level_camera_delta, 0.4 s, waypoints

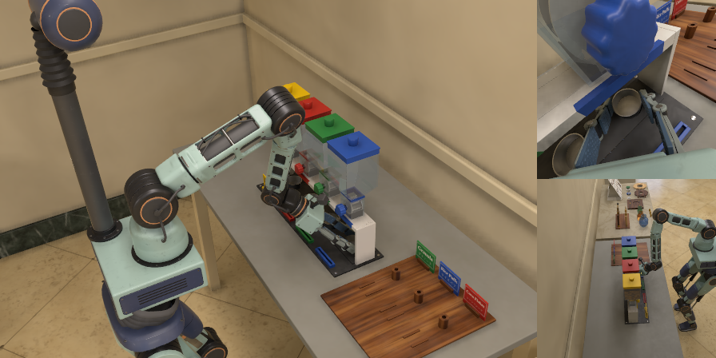R 155 1158 1340, 76 65 -7, -9 0 -100, 56. Base. Camera 1945, -4 57 82, 100 8 0

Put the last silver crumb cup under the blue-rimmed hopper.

R500500500500500500512 B500500500
